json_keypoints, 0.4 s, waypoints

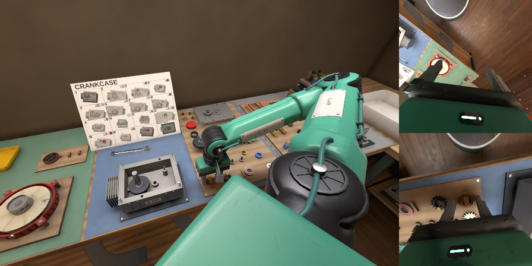R 317 -370 20, 0 1 -100, 52 86 0, 50. L 465 316 428, 0 0 -100, 0 100 0, 110. Base. Head -49 42. Camera 108 -63 597, 49 -55 -67, -75 -66 0
{"right": {"points": [317.2, -370.9, 139.8, 299.2, -400.1, 19.6, 335.2, -340.4, 19.9]}, "left": {"points": [465.1, 315.6, 548.2, 464.8, 380.6, 428.2, 464.8, 250.6, 428.2]}, "base": [0.0, 0.0, 0.000], "head": [-0.849, 0.739]}

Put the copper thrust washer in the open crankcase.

{"right": {"points": [317.3, -371.0, 140.1, 311.7, -379.9, 20.0, 323.1, -361.3, 20.1]}, "left": {"points": [464.8, 315.4, 548.3, 464.7, 380.5, 428.3, 464.7, 250.5, 428.3]}, "head": [-0.847, 0.739]}
